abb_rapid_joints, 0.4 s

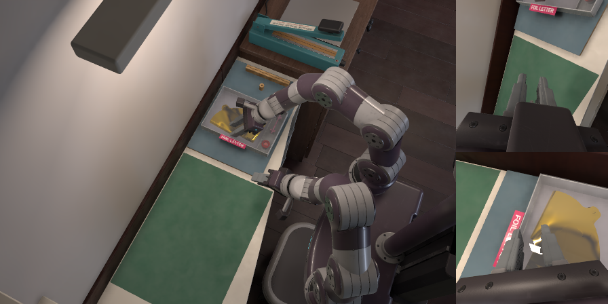R joints 15 17 54 84 -77 -26 -140, 528 -220 57, 56 29 -77, 45 -89 0, 30. L joints -56 4 32 125 65 -37 -99, 365 -44 161, 73 -10 -67, -68 -14 -72, 20. Torso joints 627. Base. Camera 249 422 1419, 18 -37 -91, -91 -42 0
T_ROB_R: MoveAbsJ [15.4,17.3,53.5,84.2,-77.1,-25.9,-139.6], vmax, fine, tool0;
T_ROB_R: g_MoveTo 30.0;
T_ROB_L: MoveAbsJ [-55.8,3.9,32.0,125.4,64.8,-37.2,-99.2], vmax, fine, tool0;
T_ROB_L: g_MoveTo 19.8;
Set_torso [627.2];
Set_base [0.0,0.0,0.0];

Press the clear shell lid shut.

T_ROB_R: MoveAbsJ [15.3,17.6,53.3,84.2,-77.3,-25.8,-139.3], vmax, fine, tool0;
T_ROB_L: MoveAbsJ [-55.8,3.9,31.9,125.4,64.9,-37.1,-99.3], vmax, fine, tool0;
Set_base [0.1,0.2,0.0];
